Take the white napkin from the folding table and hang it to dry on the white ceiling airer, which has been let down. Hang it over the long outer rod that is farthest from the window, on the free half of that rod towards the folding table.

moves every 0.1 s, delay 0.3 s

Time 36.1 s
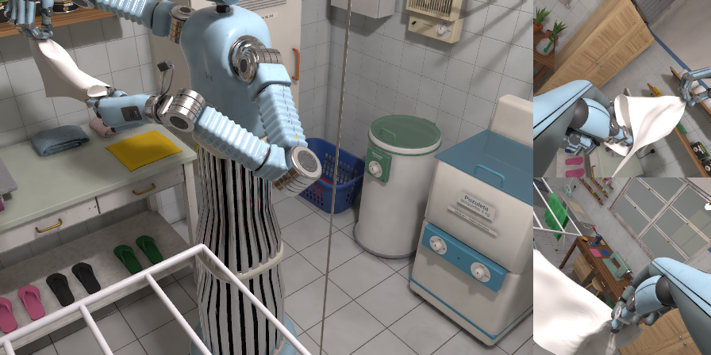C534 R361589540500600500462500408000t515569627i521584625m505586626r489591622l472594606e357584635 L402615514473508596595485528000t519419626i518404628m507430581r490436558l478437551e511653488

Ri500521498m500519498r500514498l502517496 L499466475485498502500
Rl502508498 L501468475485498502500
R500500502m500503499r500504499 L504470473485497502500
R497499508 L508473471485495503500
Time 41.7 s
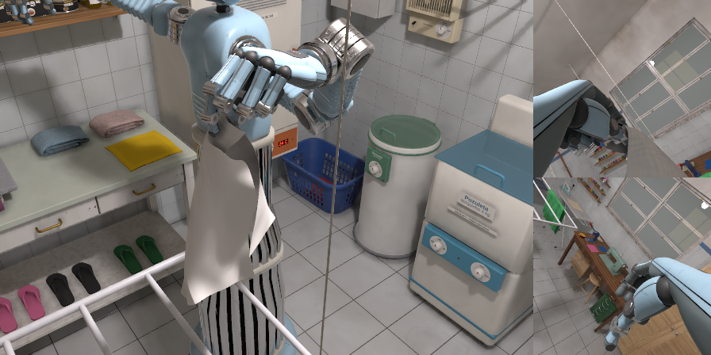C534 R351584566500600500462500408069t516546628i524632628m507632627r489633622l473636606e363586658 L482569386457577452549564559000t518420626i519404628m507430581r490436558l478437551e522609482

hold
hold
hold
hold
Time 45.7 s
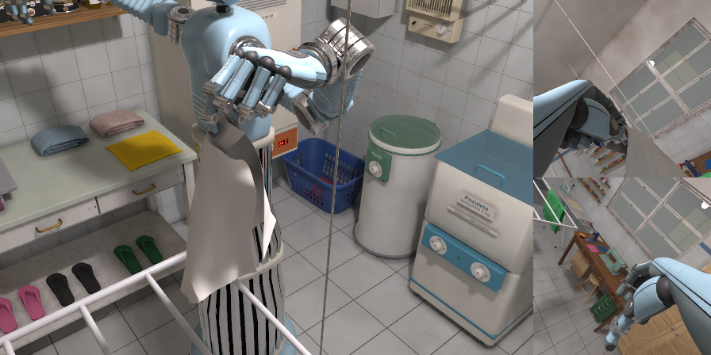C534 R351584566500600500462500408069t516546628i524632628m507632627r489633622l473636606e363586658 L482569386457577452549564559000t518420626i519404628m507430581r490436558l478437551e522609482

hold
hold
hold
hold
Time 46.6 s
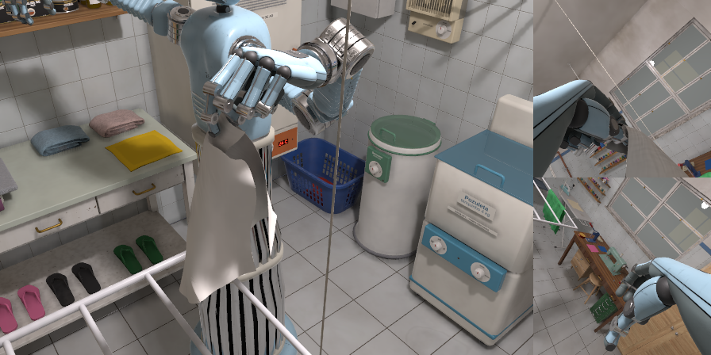C534 R351584566500600500462500408069t516546628i524632628m507632627r489633622l473636606e363586658 L482569386457577452549564559000t518420626i519404628m507430581r490436558l478437551e522609482

L500527515497496497500
L498531514498496497500
L495533511498497498500
L492537506
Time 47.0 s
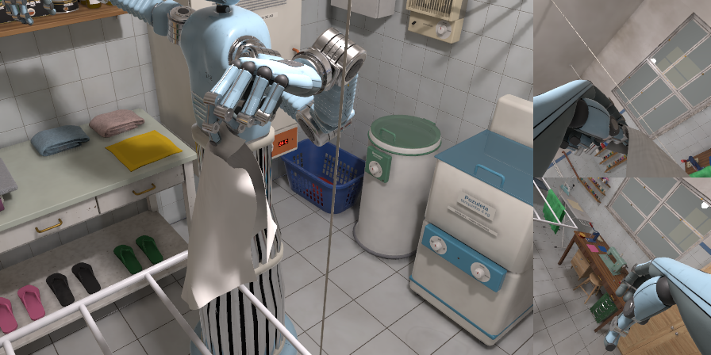C534 R350584566500600501462500408069t516546628i524632628m507632627r489633622l473636606e363586658 L482574388460576449548564559000t518420626i519404628m507430581r490436558l478437551e526618484

L491540502500500499500
L491541500
L492543499
L495546500
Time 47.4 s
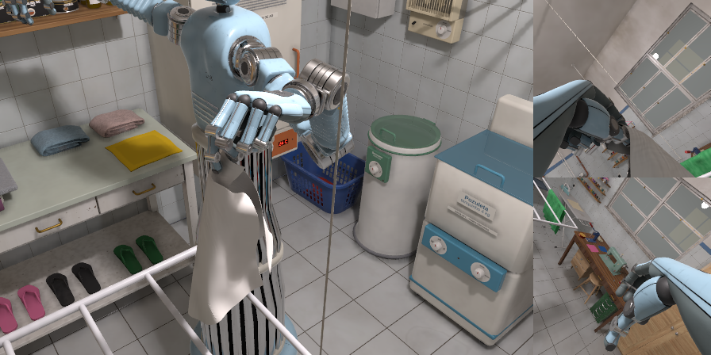C534 R351584566500600501462500408069t516546628i524632628m507632627r489633622l473636606e363586658 L481588394466576444547565559000t518420626i519404628m507430581r490436558l478437551e528635488

L499549501
L500550501
L501550501
L502550502
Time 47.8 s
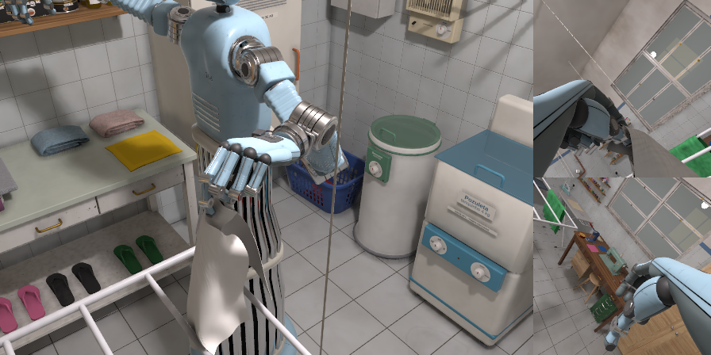C534 R350584566500600501462500408069t516546628i524632628m507632627r489633622l473636606e363586658 L477609393466576444548565559000t518420626i519404628m507430581r490436558l478437551e527649493

L504549503
L511542508
L519533514
R500499501 L525522519
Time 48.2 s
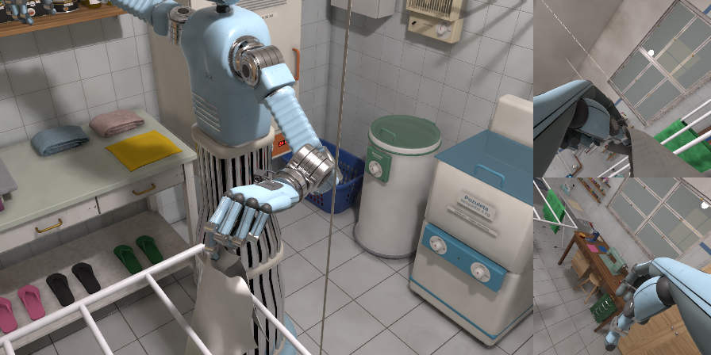C534 R351584566500600501462500408069t516546628i524632628m507632627r489633622l473636606e363586658 L478632394466576444548565559000t518420626i519404628m507430581r490436558l478437551e526661501

L528513522
L529510522501500501500
L529510521502500502500
L529510521502501503500
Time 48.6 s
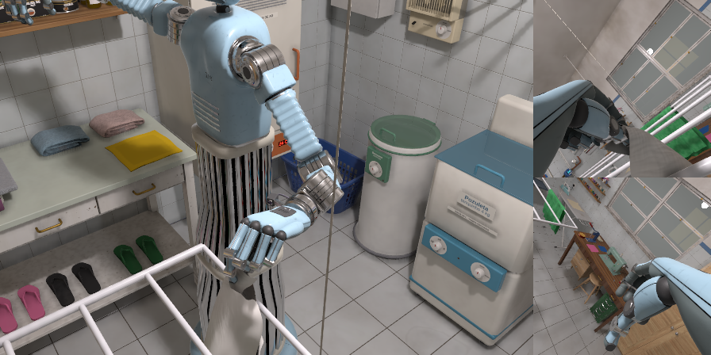C534 R350584566500600501462500408069t516546628i524632628m507632627r489633622l473636606e363586658 L485647399466576444548565559000t518420626i519404628m507430581r490436558l478437551e529669512

L529511520501501505500
L528512520501500506500
L528513520502500505500
L527514519502501505500
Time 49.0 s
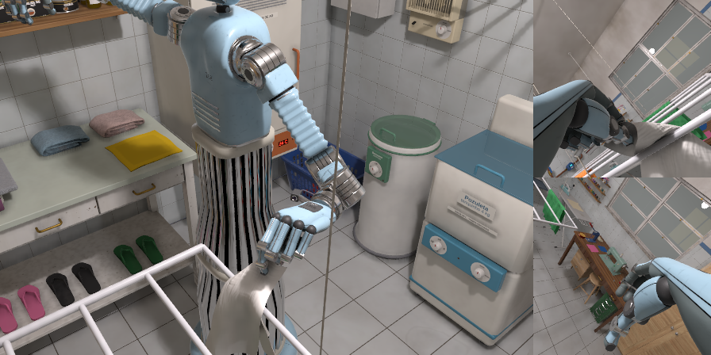C534 R350583566500600501462500408069t516546628i524632628m507632627r489633622l473636606e363586658 L498652409464576445546565560000t518420626i519404628m507430581r490436558l478437551e534672522

L525517518502500505500
L520523514502500504500
L513528509
L504531503500500501500
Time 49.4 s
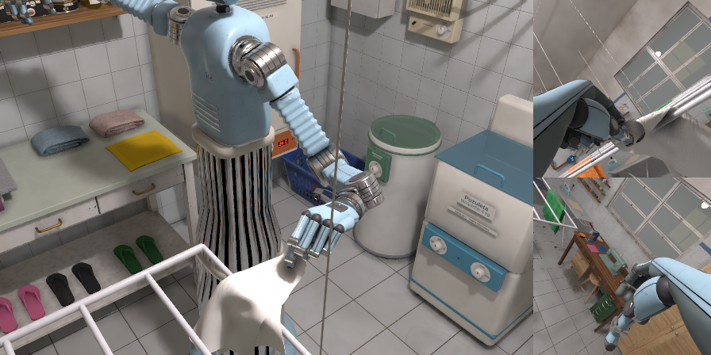C534 R350583566500600501462500408069t516546628i524632628m507632627r489633622l473636606e363586658 L510657418458573446540568561000t518420626i519404628m507430581r490436558l478437551e536676532

L498532498
L493531495
L490529493
L488526491
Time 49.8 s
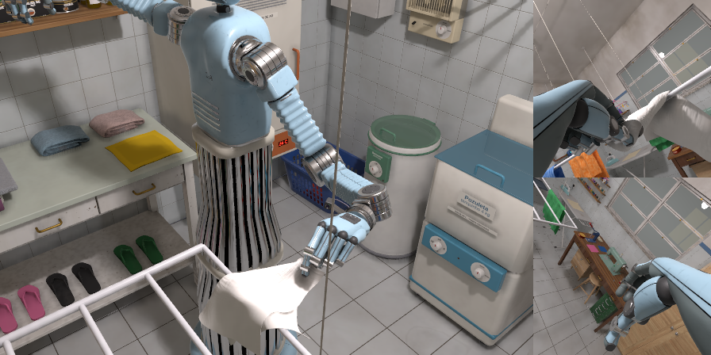C534 R350583566500600500462500408069t516546628i524632628m507632627r489633622l473636606e363586658 L516669423455572447537569562000t518420626i519404628m507430581r490436558l478437551e532680536

L486525489
L483523488
L483520488
L486516490
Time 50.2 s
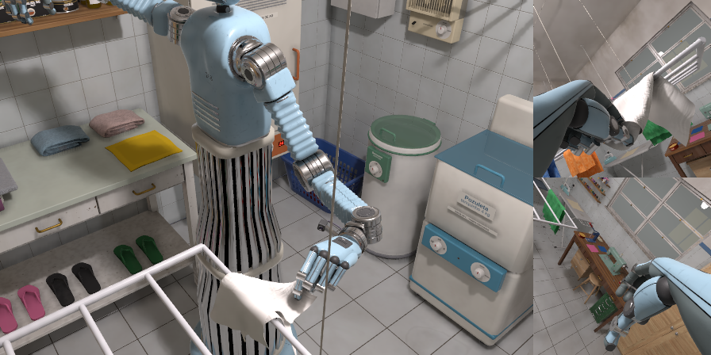C534 R350583566500600500462500408069t516546628i524632628m507632627r489633622l473636606e363586658 L512681420455572447537569562000t518420626i519404628m507430581r490436558l478437551e526683534

L490510493
L493501495
L495493496
L495489497
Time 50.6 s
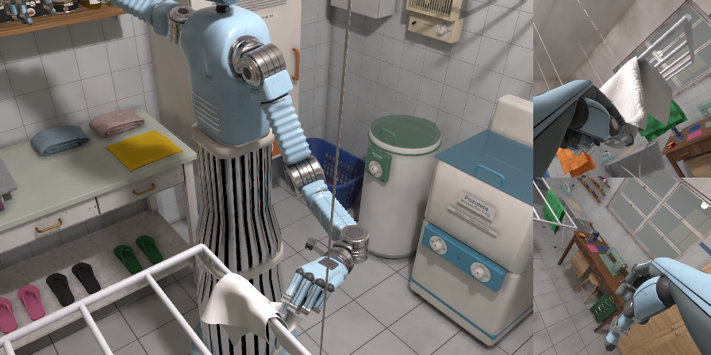C534 R350583566500600500462500408069t516546628i524632628m507632627r489633622l473636606e363586658 L505691415455572447537569562000t518420626i519404628m507430581r490436558l478437551e519684529

L496489497
L498493498
hold
hold
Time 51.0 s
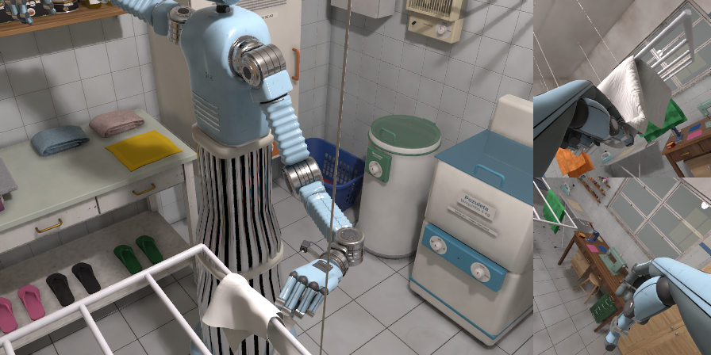C534 R350583566500600500462500408069t516546628i524632628m507632627r489633622l473636606e363586658 L502690412455572447537569562000t518420626i519404628m507430581r490436558l478437551e519684528

hold
hold
hold
hold
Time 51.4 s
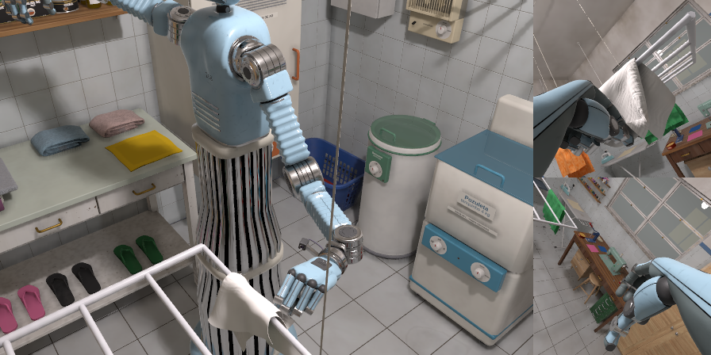C534 R350583566500600500462500408069t516546628i524632628m507632627r489633622l473636606e363586658 L501688412455572447537569562000t518420626i519404628m507430581r490436558l478437551e519684528

hold
hold
hold
hold
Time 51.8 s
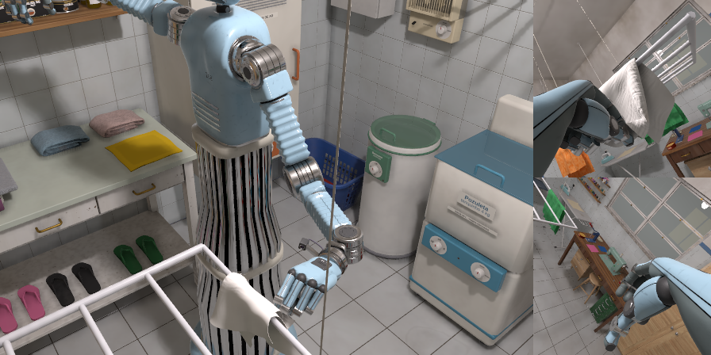C534 R350583566500600500462500408069t516546628i524632628m507632627r489633622l473636606e363586658 L501688412455572447537569562000t518420626i519404628m507430581r490436558l478437551e519684528

hold
hold
hold
hold
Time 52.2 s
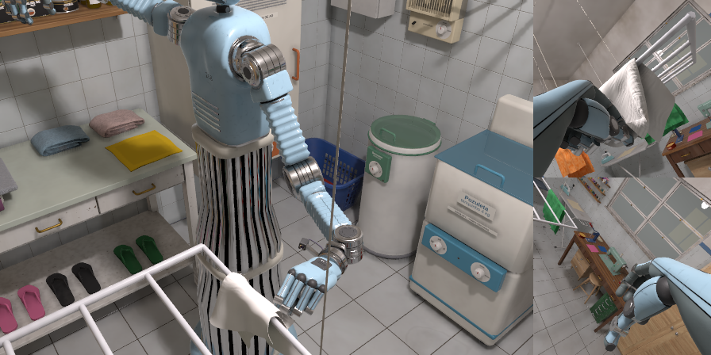C534 R350583566500600500462500408069t516546628i524632628m507632627r489633622l473636606e363586658 L501688412455572447537569562000t518420626i519404628m507430581r490436558l478437551e519684528

Lm500501497
Lt498496499i500506498r500500501l501501501
Lt498510502i499491500m500501498r500502504l501500502
Lt498520502i498476500m500501500r500501508l502503507
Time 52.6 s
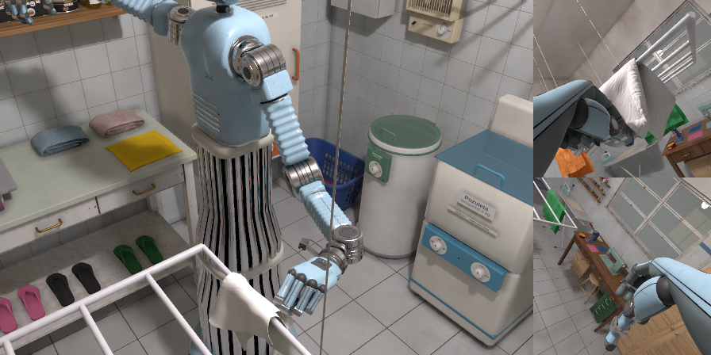C534 R350583566500600500462500408069t516546628i524632628m507632627r489633622l473636606e363586658 L501688412455572447537569562000t518420626i519404628m507430581r490436558l478437551e519684528

Lt498522502i498472500m500501501l501501506
Lt499516500r500500504
Lt499509499r500500503l501500502
Lr500500503l501500502
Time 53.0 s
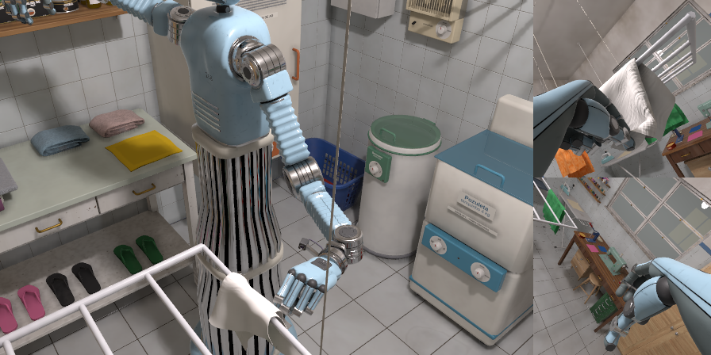C534 R350583566500600500462500408069t516546628i524632628m507632627r489633622l473636606e363586658 L501688412455572447537569562001t518429628i517394628m506431581r491438562l479439554e519684528

Li500499500r500500503l501500502
Lr500500503l501500502
Lr500500503l501500502
Ll501500502
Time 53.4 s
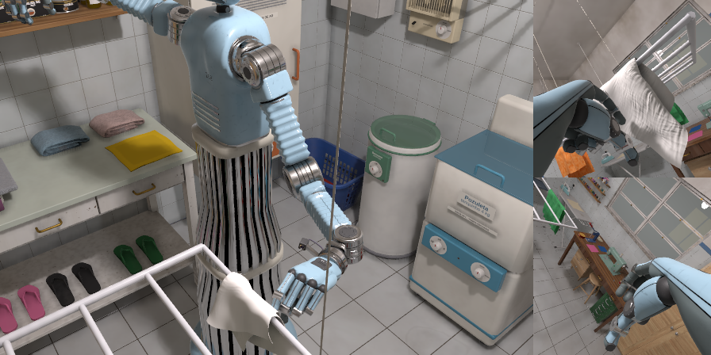C534 R350583566500600500462500408069t516546628i524632628m507632627r489633622l473636606e363586658 L501688412455572447537569562026t517446628i516376627m506431582r491437568l479439559e519684528

hold
hold
hold
L505499503
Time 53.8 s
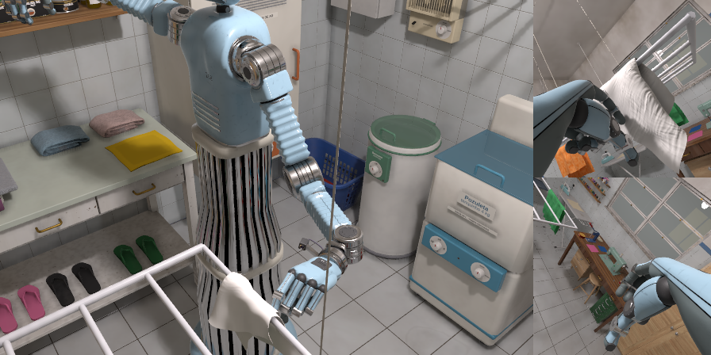C534 R350583566500600500462500408069t516546628i524632628m507632627r489633622l473636606e363586658 L501688412455572447537569562026t517446628i516375627m506431582r491437571l479440562e519684528

L512498508
L520498513
L526498517
L528497519
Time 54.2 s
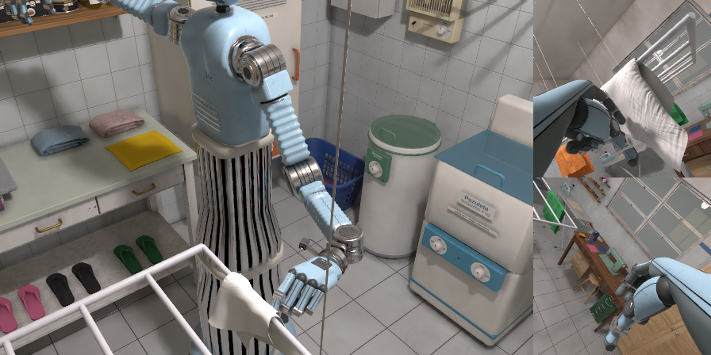C534 R350583566500600500462500408069t516546628i524632628m507632627r489633622l473636606e363586658 L502688412455572447537569562026t517446628i516375627m506431582r491437572l480440562e519684528

L529497519
L529497518
L529497518
L525497516
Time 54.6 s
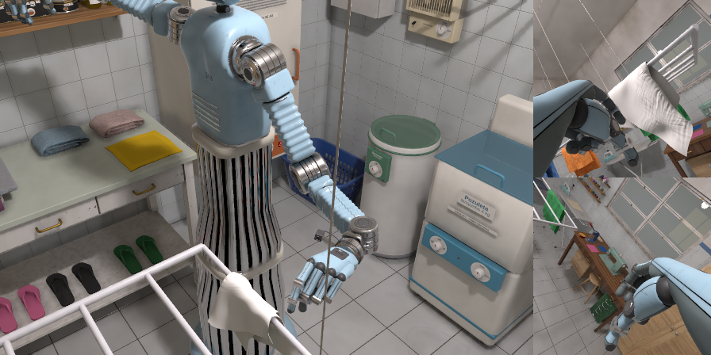C534 R350583566500600500462500408069t516546628i524632628m507632627r489633622l473636606e363586658 L513687419455572447537569562026t517446628i516375627m506431582r491437572l480440562e524683533

L519498512
R500500500 L511499507
hold
hold
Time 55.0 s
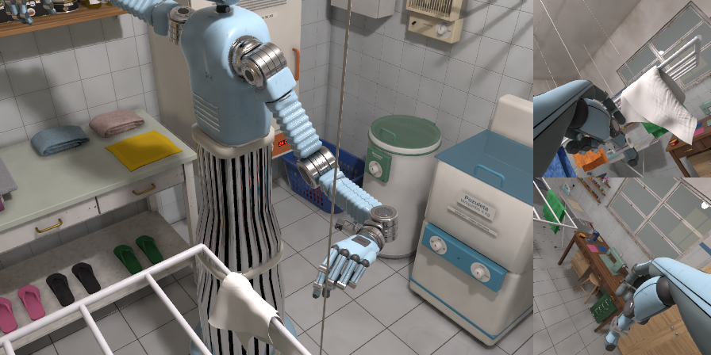C534 R350583566500600500462500408069t516546628i524632628m507632627r489633622l473636606e363586658 L525685427455572447537569562026t517446628i516375627m506431582r491437572l480440562e530682538

hold
hold
hold
hold
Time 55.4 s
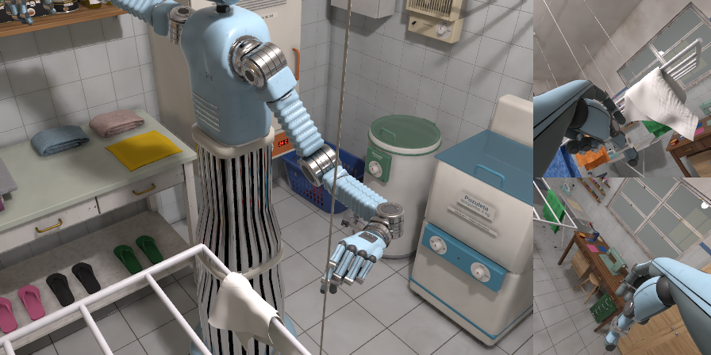C534 R350584566500600500462500408069t516546628i524632628m507632627r489633622l473636606e363586658 L528685429455572447537569562026t517446628i516375627m506431582r491437572l480440562e531681539

hold
hold
hold
hold
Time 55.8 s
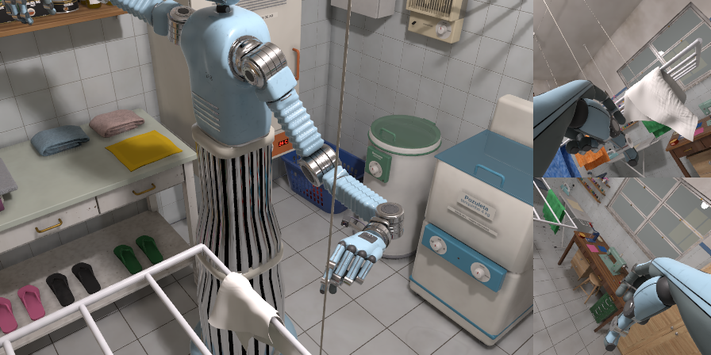C534 R350583566500600500462500408069t516546628i524632628m507632627r489633622l473636606e363586658 L527685429455572447537569562026t517446628i516375627m506431582r491437572l480440562e531681539

hold
hold
hold
hold
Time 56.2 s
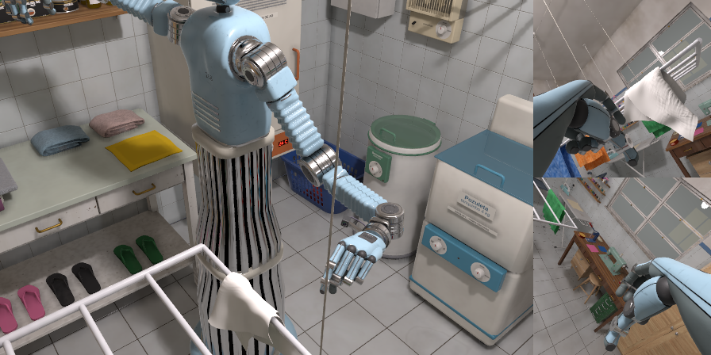C534 R350583566500600500462500408069t516546628i524632628m507632627r489633622l473636606e363586658 L527685429455572447537569562026t517446628i516375627m506431582r491437572l480440562e531681539

done
